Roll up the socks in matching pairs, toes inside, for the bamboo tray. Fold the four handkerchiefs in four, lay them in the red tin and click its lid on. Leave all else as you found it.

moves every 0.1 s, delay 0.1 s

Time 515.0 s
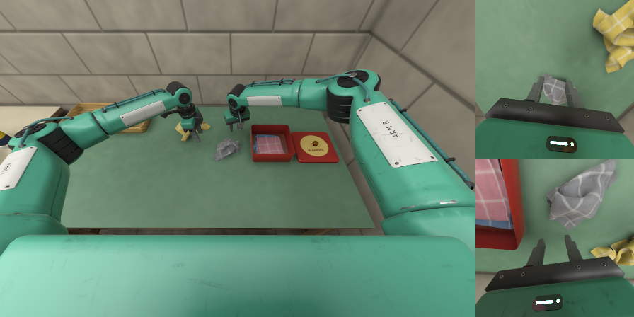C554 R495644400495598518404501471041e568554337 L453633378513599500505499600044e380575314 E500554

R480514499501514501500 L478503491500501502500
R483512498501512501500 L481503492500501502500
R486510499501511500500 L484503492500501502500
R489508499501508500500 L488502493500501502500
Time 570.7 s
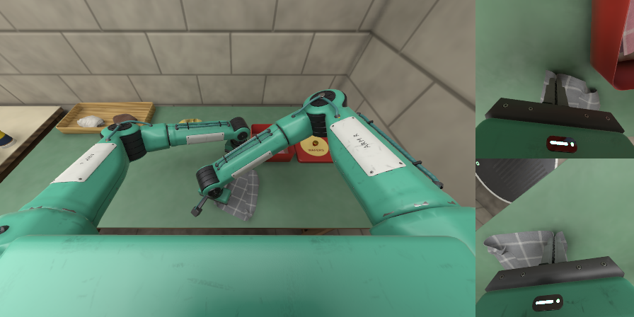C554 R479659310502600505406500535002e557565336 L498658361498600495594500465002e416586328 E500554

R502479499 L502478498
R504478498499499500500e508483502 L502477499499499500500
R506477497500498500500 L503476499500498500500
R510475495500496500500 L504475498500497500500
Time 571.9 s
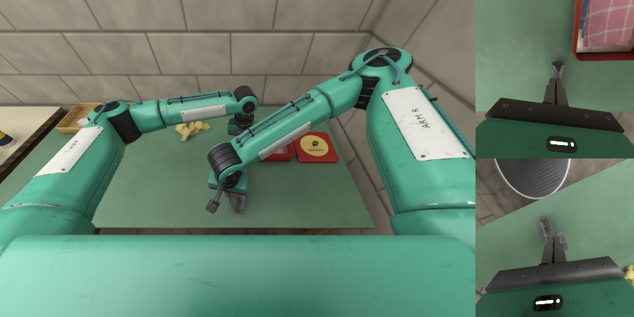C554 R494627305501600505402500518002e573542336 L504626358498600492598500482002e417572332 E500554

R516467495500494500500e523478493 L504467497500494500500
R517465495500493499500e522476491 L504464497500493500500
R517463494500492499500 L504463497500493500500
R516465495500493500500 L504465497500493501500
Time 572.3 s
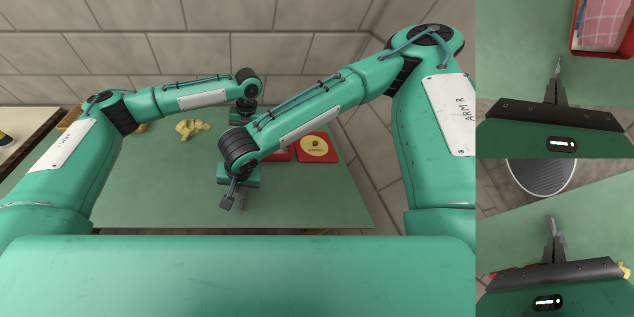C554 R501613304500600505400500508002e583532333 L505612357499600492600500491002e418565334 E500554

R515468496500494500500 L503468497500494501500
R512474496500495500500 L502474498500495500500
R508481497500496499500 L501480498500496500500
R504490498 L500489498
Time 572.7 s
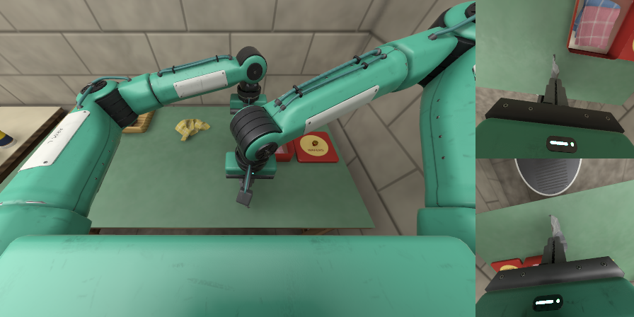C554 R507600302499600505400499499002e592524329 L506599357499600492600501500002e419559335 E500554

hold
hold
hold
hold
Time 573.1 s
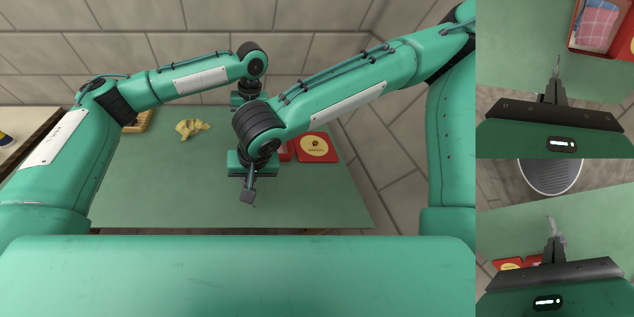C554 R508599302500600505400500498002e593523328 L507598357499600492600501501002e420558335 E500554

L500499499
hold
hold
hold
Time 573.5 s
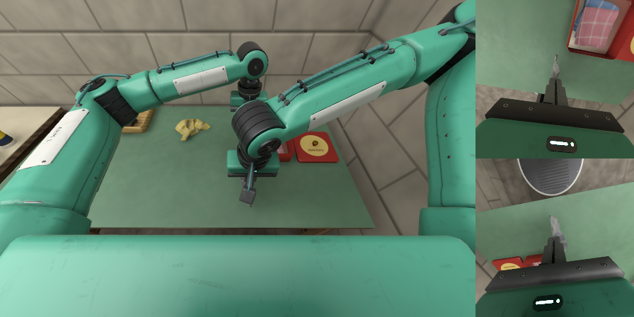C554 R507599302500600505400500498002e593523328 L507598357499600492600501500002e420558335 E500554

hold
hold
hold
hold
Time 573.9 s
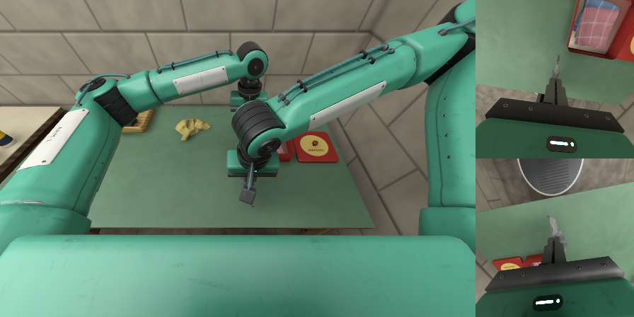C554 R507599302500600505400500498002e593523328 L507598357499600492600501500002e420558335 E500554

hold
hold
hold
hold
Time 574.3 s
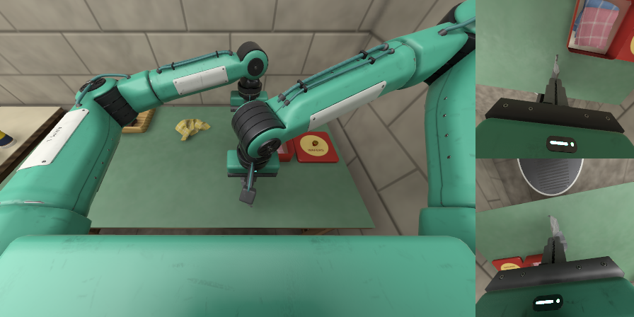C554 R507599302500600505400500498002e593523328 L507598357499600492600501500002e420558335 E500554

hold
hold
hold
hold
R498509498 L498509499
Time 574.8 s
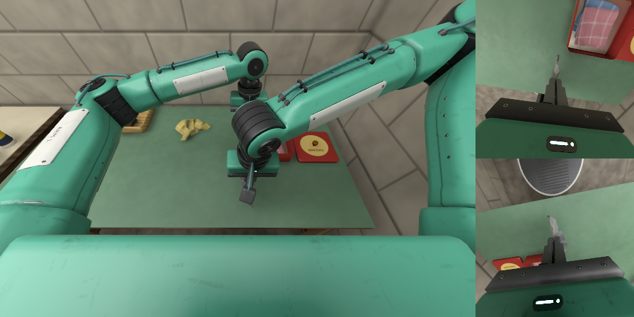C554 R507599302500600505400500498002e593523328 L507598357499600492600501500002e420558335 E500554

R496520498 L497520499500499499500
R494527499500501500500 L495527500
R493527499 L494528500501500499500e492513497
R492524499 L492524499
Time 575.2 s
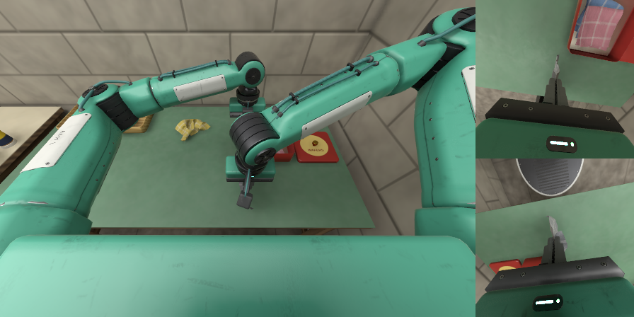C554 R506606302500600505400500499002e590527330 L506605357500600492600500501002e418562334 E500554

R489519498 L490519498
R486516498 L487516498
R484515499 L484515499
R483513500e481509505 L482514499
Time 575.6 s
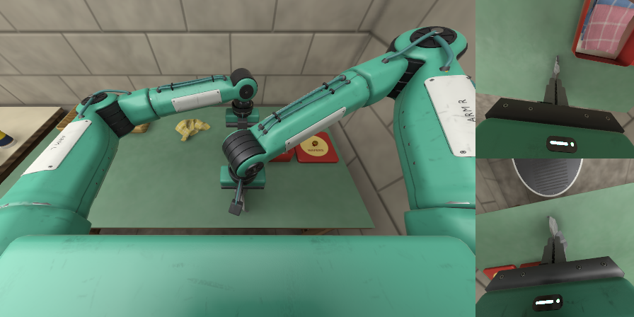C554 R502616302500600505400500499002e583534333 L502614357500600493600500501002e413566333 E500554

R481512499e480508505 L481512499
R480512499e480509505 L480512499
R480513499e481511505 L480512499
R480514499e479513504 L481514499
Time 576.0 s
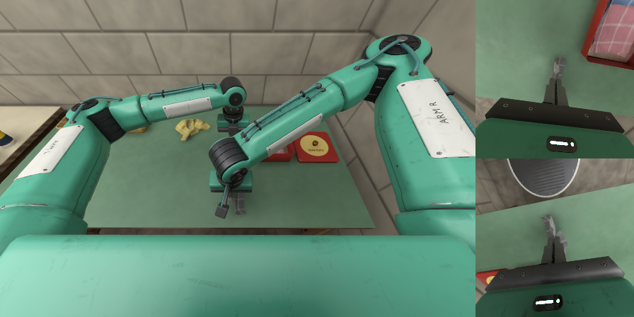C554 R494621302500600505400500499002e574537336 L494620357501600493600499501002e406569330 E500554

R481515499e479513503 L481515499
R481516499e482513503 L481516499
R482518499e482515502 L482518498
R481521499e481515502 L481521499
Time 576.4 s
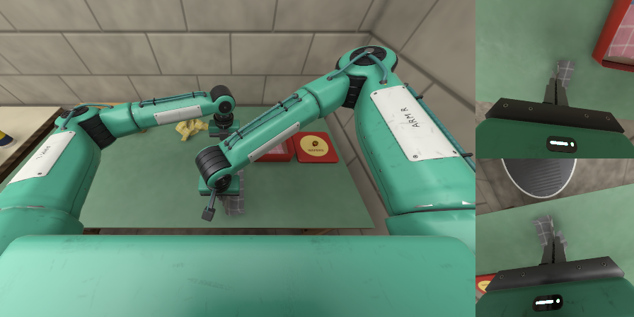C554 R486628302500600505400500499002e565542337 L486627357501600493600499501002e399572327 E500554

R481522499 L481522499
R480524499 L480524498
R480525499 L480525499
R479525499500500501500 L480525499
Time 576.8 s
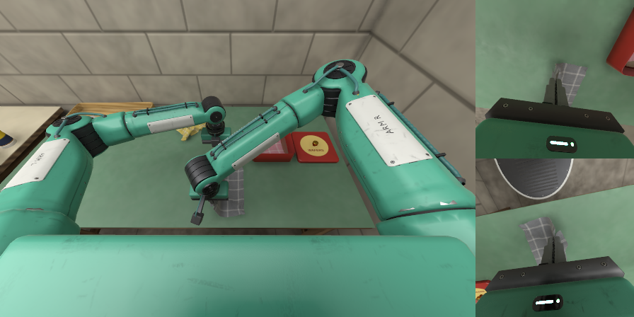C554 R478638302500600505400500499002e555550337 L477636356501600493600500501002e393576323 E500554

R480525499 L480525499
R481524499 L481524499
R481523500 L481524499
R482522499e480515495 L482522499
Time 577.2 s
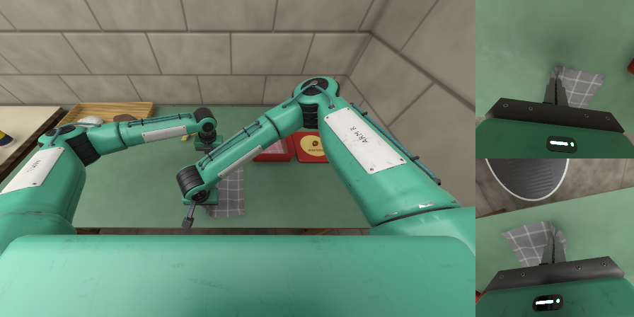C554 R469648301500600505400500499002e547558336 L469647356501600493600499501002e387581318 E500554

R484519499 L483519499
R486516499 L486516499
R487514499 L487514499e494502495
R488509499 L489509499
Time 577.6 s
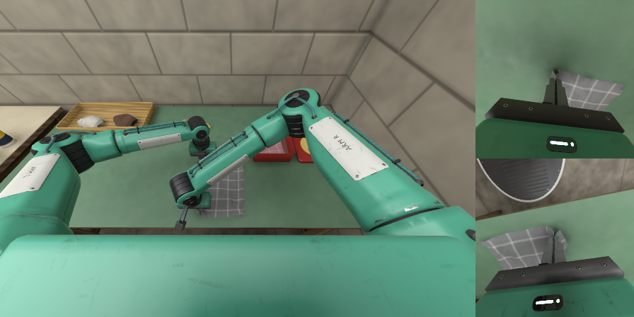C554 R461657301500600505400500499002e540564334 L461656356501600493600499501002e383584314 E500554

R490506499500500500507 L491505499500500500510
R493503499 L492502499500500500507
R494501500500500500513 L493501499500500500511
R494499500 L495500499
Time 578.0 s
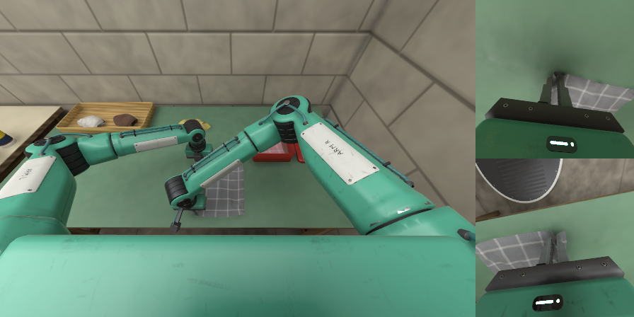C554 R457660301500600505400500499009e535567332 L457659356501600493600499501009e380583312 E500554

R494499499500500500508 L495500499500500500516
R495500499 L495499499
R495500499500500501509e500510498 L495499499500499500509
R496500499 L496499499
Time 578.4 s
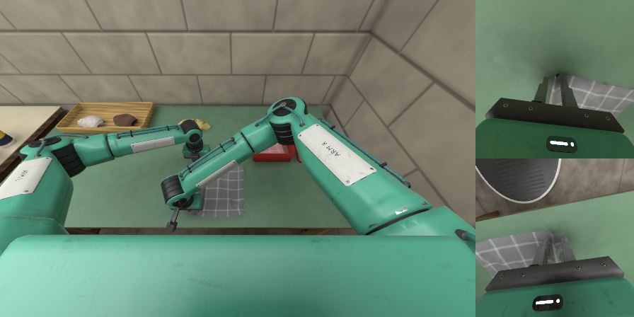C554 R454661301500600505400500499026e533568331 L454660356501600493600499501027e379583311 E500554

R498500499500500500509 L498500499500500500509
R499499499 L499500499
R499497499 L499498499
R501490499 L500489499
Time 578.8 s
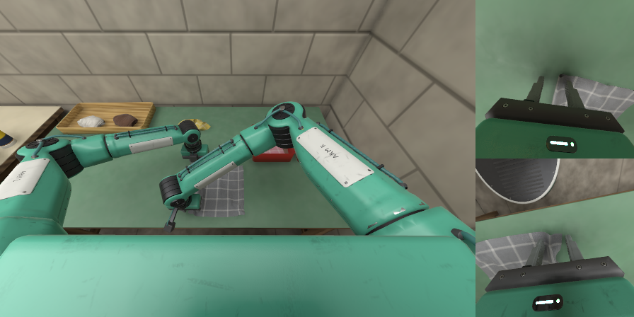C554 R452661301500600505400500499044e533571331 L453660356501600493600499501044e378583310 E500554

R502482499 L502481499
R504477499 L504477499
R506478499 L505478499
R511486499 L511486499
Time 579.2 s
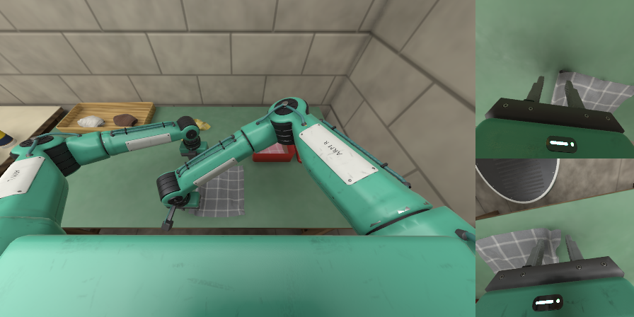C554 R453655301500600505400500499044e534567332 L453654356501600493600499501044e377581310 E500554

R517495500 L517495499
R526500499e521495506 L526499500
R533501499e525495506 L532500500500500501497
R535501499e528495506 L536500499
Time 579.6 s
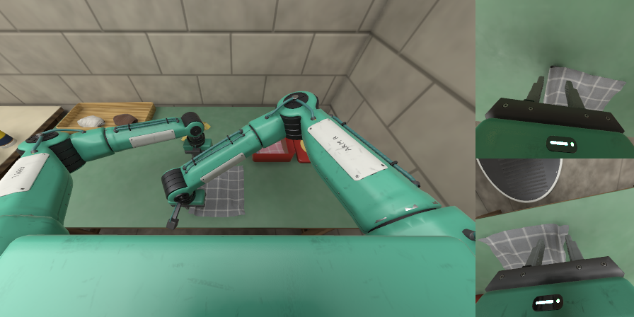C554 R458651302500600505400500499044e540565334 L458651356501600493600499501044e381581314 E500554

R534500499e529497505 L535500499
R529500498e525496504 L529499499
R521500499 L521499499
R511500499 L511499499
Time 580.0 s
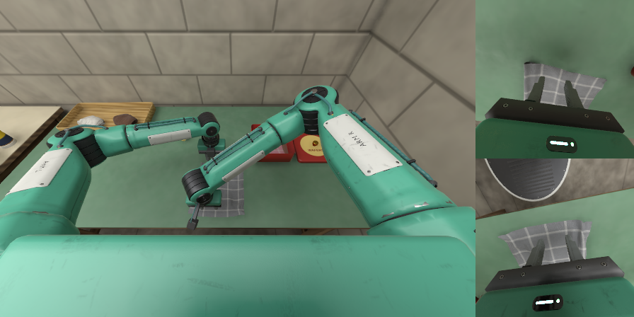C554 R473652301500600505400500499044e551562336 L473651356500600492600500501041e391583320 E500554

hold
L501499499
hold
hold
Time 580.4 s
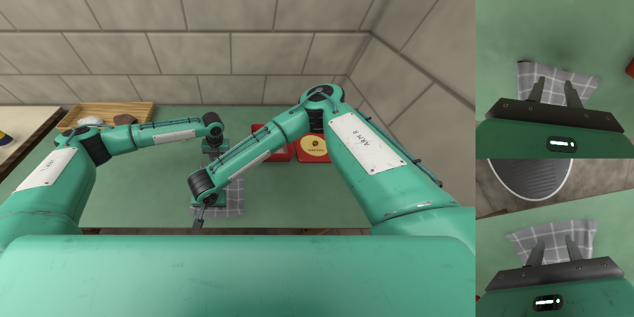C554 R476652301500600505400500499044e554562336 L476651356500600493600500501041e393583321 E500554

hold
hold
R502500499 L501499499
hold
hold
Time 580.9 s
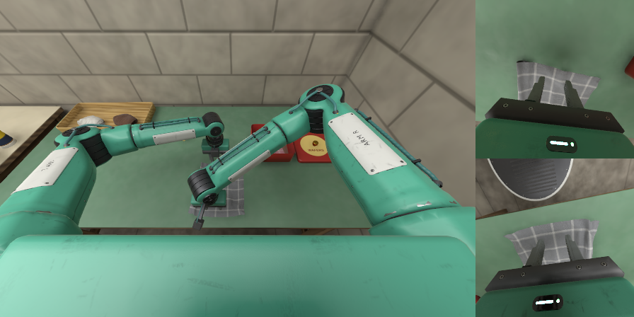C554 R476652301500600505400500499044e554562336 L476651356500600493600500501041e393583321 E500554

hold
R501505499 L502505498501500500500
R502511498 L502511497
R504517498 L502517496501500500500
R504518498 L502518495501500500500
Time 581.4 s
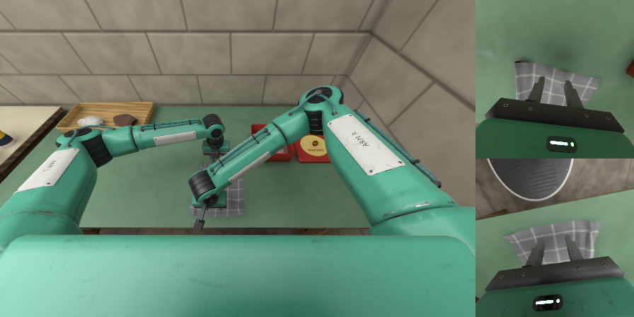C554 R476655301500600504400500499044e554564336 L476653356500600493600500501041e394584320 E500554

R503517498 L502517495502500500500e503506499
R503513497 L501512497
R502507498 L501506498
hold
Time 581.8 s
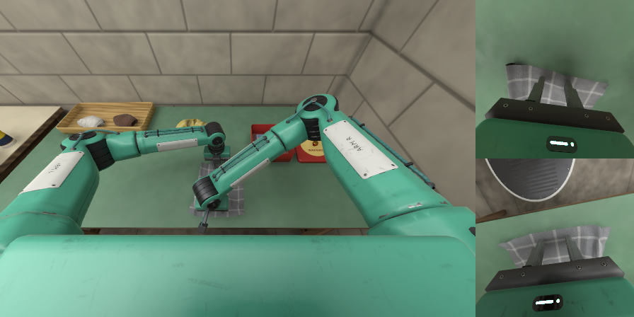C554 R477662301500600504400500499044e554569336 L477661355500600495600500501041e394587320 E500554

hold
hold
L500500499
R501501499 L500502499
R501502499499500500500 L500503499
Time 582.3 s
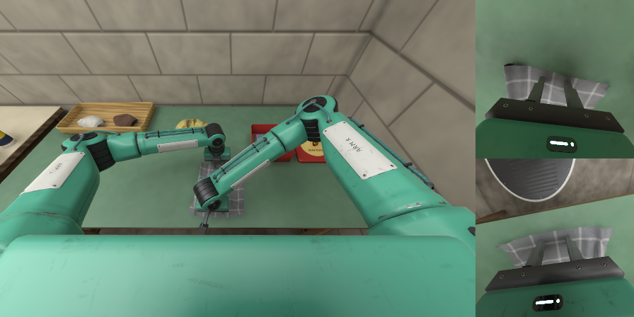C554 R478663301500600505400500499044e554569336 L477662355500600495600500501041e394587319 E500554

R500502499 L501502499
R500502499500500500497 L501502499
R501503499500500500509 L501503499
R501502499500500501496 L501503499500500500496
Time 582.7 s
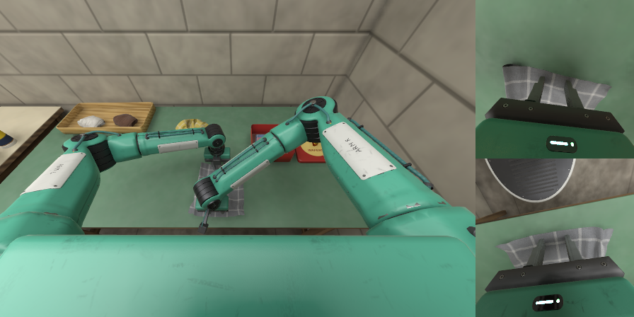C554 R477663301500600504400500499041e554570336 L477662355500600496600500501042e394588320 E500554

hold
L500502499499500500497
hold
hold
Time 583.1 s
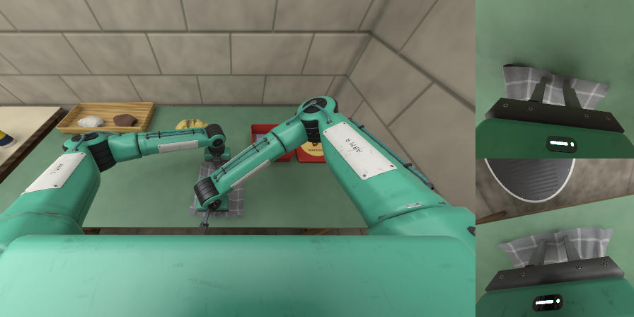C554 R477663301500600504400500499037e554570336 L477662355500600495600500501035e395588320 E500554

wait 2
R501501500
L500502498500500500503
hold
R501502499
L500503499500500500497
hold
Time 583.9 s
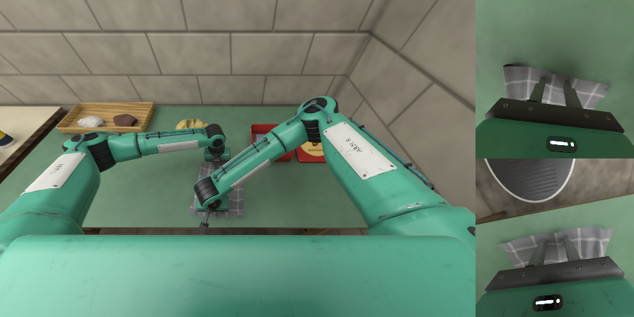C554 R477663301500600503400500499037e554570336 L477662355500600496600500501038e394588320 E500554

L500502498500500500490
R501502499500500500495 L500502498499500500497
hold
L500503499
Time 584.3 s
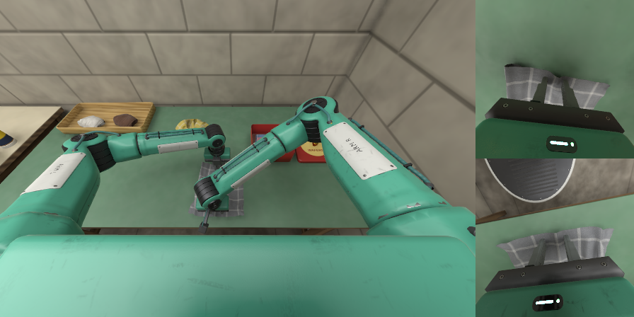C554 R477663301500600503400500499036e554570336 L477662355500600496600500501032e394588320 E500554

hold
R500501499501500500495 L500502499500500500495
hold
R501502499500500500497
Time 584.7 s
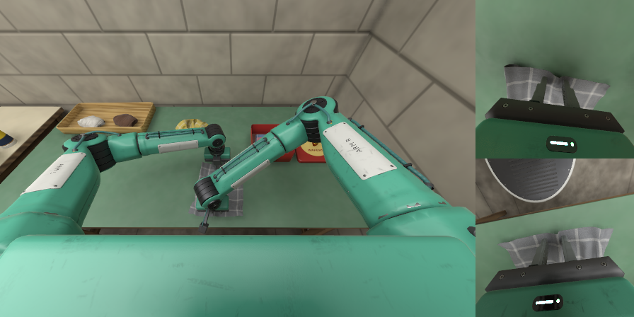C554 R477663301500600504400500499028e554570336 L477662355500600496600500501028e394588320 E500554

R501502499
R501502499500500501497 L500503499500500500495
hold
hold
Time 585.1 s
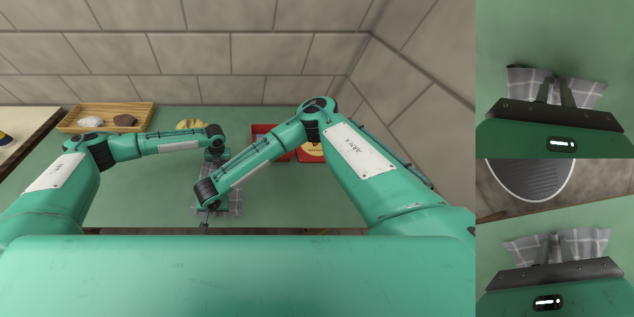C554 R477663301500600504400500499022e554570336 L477662355500600496600500501023e394588320 E500554

hold
R501502499500500500495 L500502499499500500495
hold
L501502498500500500497
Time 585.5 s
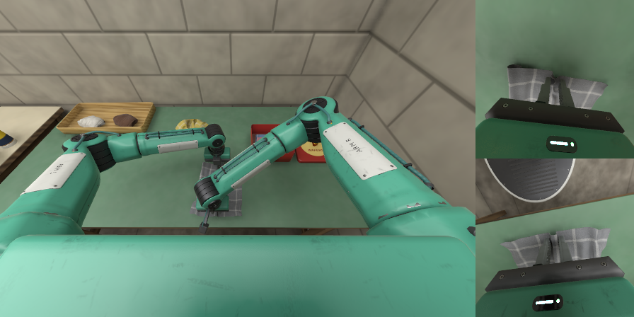C554 R477663301500600504400500499017e554570336 L477662355500600496600500501018e394588320 E500554

hold
R501501499500500500495 L500503499500500500497
hold
R500502500 L500502499
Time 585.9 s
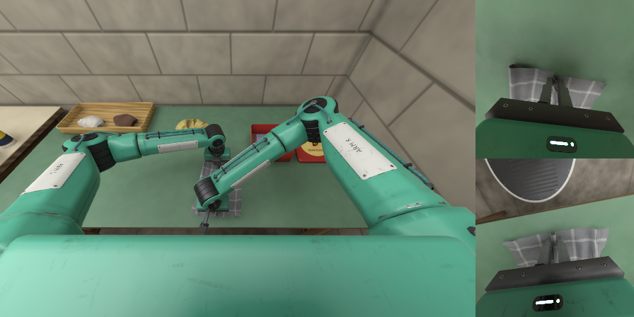C554 R478663301500600504400500499012e554570336 L477662355500600496600500501013e394588320 E500554

R500502499501500500497
hold
R501502499 L500503499
R501502499500500500494 L500503499500500500494
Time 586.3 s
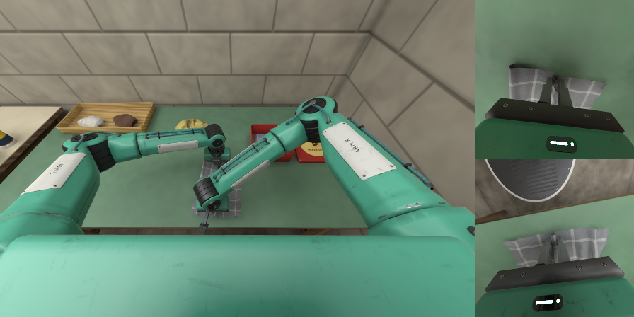C554 R477663301500600504400500499012e554570336 L477662355500600496600500501013e394588320 E500554

R501502499500500500494 L500503499500500500494
R501502499500500500495
R501502499500500501495 L500502498499500500495
R501502499500500501495
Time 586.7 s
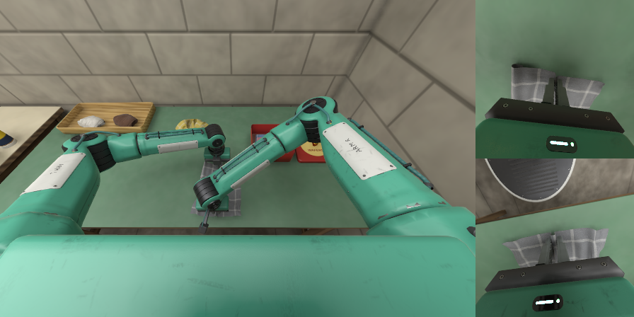C554 R477663301500600504400500499011e554570336 L477662355501600496600499501005e394588320 E500554

R501502499500500500500
L500503499
hold
hold
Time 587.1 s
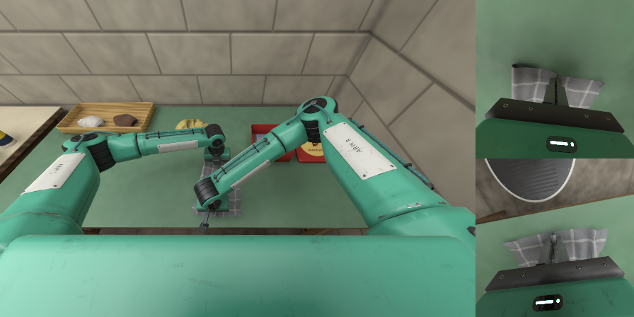C554 R478663301500600504400500499010e554570336 L477662355501600495600499501002e394588320 E500554

hold
hold
L500502499
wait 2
R501497499 L501497499
R502492499 L502492499
R502486499 L502485499500500501500
R503482499 L503481498
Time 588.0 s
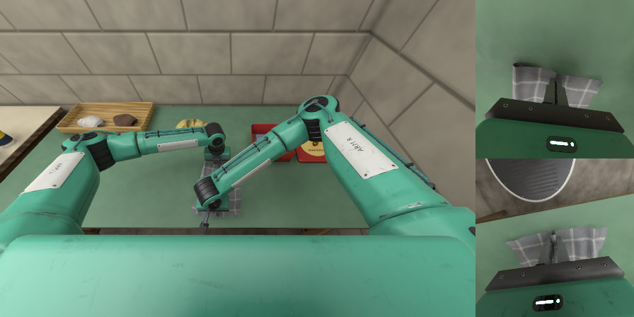C554 R478661301500600504400500499010e555569335 L477660355501600495600500501002e394587319 E500554

R503479498 L504478499
R504479499 L504478499
R505478499e506484502 L505477499
R507476499e508482502 L506476499
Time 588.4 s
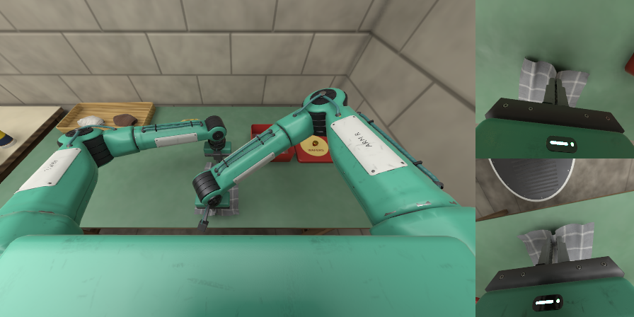C554 R479653301500600504400500499010e557564336 L478652354500600495600500501002e394584321 E500554

R508474498e510481502 L508474500
R509473498 L510472500
R511474499 L511472500
R512474499 L512474499
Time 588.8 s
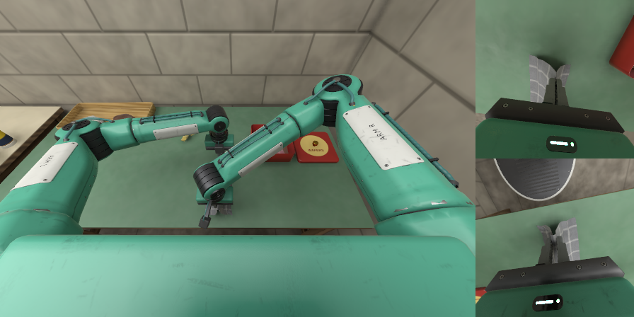C554 R482643301500600504400500499010e560556337 L481642355500600495600500501002e396579323 E500554

R513478499 L513478499
R514482498 L515481499
R518485498 L518486499
R522488499 L522489499
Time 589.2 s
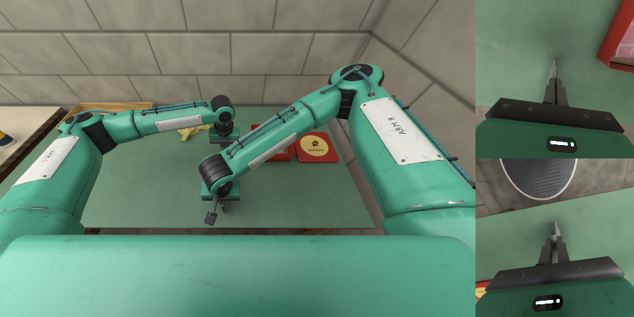C554 R488633300500600504400500499010e567550337 L487632355500600495600500501002e400576326 E500554

R527491499 L527490499
R530492499e531491495 L531491499
R531493499e533489494 L532492499e530495510
R529493499 L529493499
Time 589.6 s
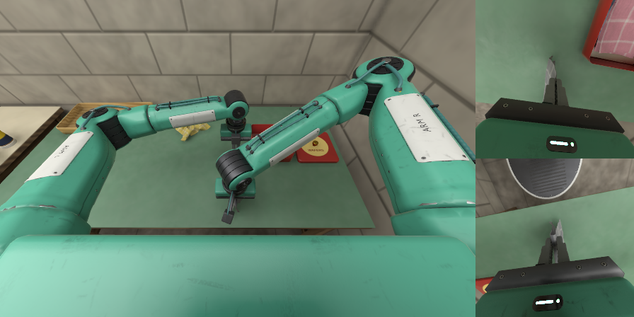C554 R499629301500600504400500499010e578546336 L498628355500600495600500501002e409574330 E500554

R524494499 L524494499
R518497499 L517496499
R509498499 L509498499
L502499499
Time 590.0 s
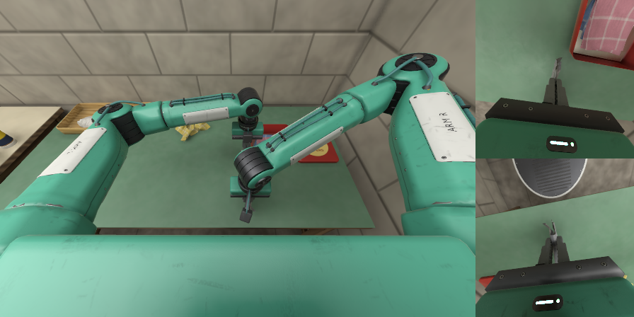C554 R508627301499600504400499499010e589543333 L508626355500600495600500501002e418573333 E500554

hold
hold
hold
hold
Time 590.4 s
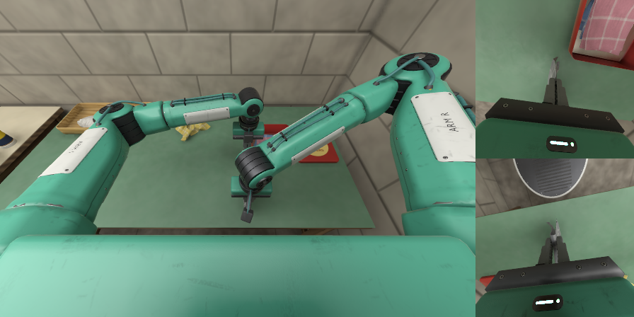C554 R509627301500600504400500499010e590543333 L508626355500600495600500501002e419573333 E500554

hold
R499500499 L499499499
hold
hold
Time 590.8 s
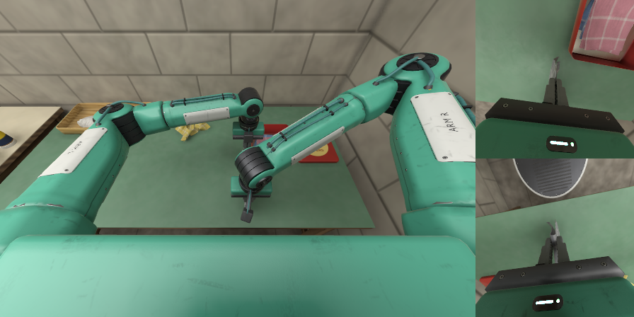C554 R508627301500600504400500499010e590543333 L508626355500600495600500501002e419573333 E500554

hold
hold
hold
hold
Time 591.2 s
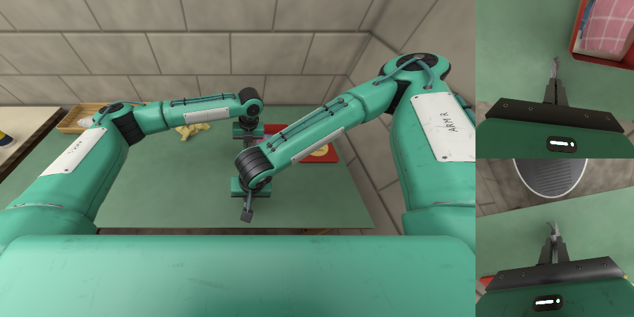C554 R508627301500600504400500499010e590543333 L508626355500600495600500501002e419573333 E500554

hold
hold
hold
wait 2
R498506499 L498506499
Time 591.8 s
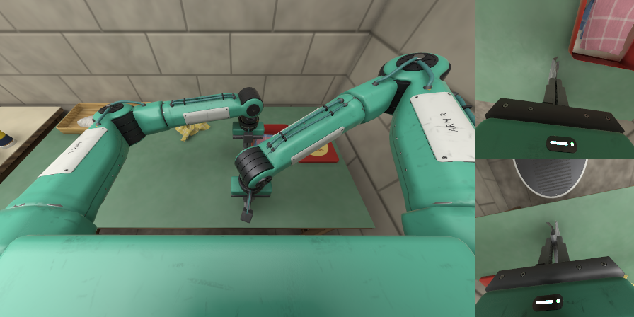C554 R508627301500600504400500499010e590543333 L508626355500600495600500501002e419573333 E500554

R497513498 L497513499
R495517498499500500500 L495518499
R493518499 L494518500
R491517499500500498500 L492517499500500499500
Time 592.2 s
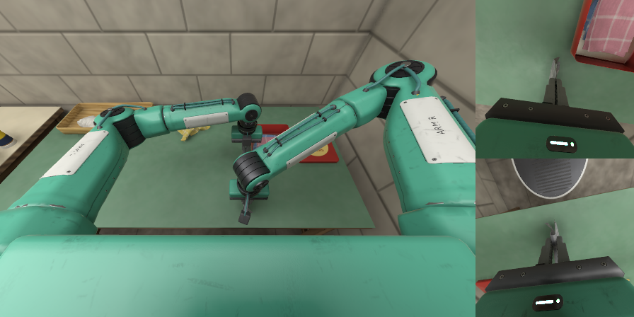C554 R507633301500600503400500499010e588547334 L506632355500600495600500501002e418575332 E500554

R489514499500500497500 L490514499500500497500
R487512499500500496500 L487511499500500495500
R485511499500500495500e470504505 L484511499500500494500
R483510499500500493500e466503505 L483510499500500493500
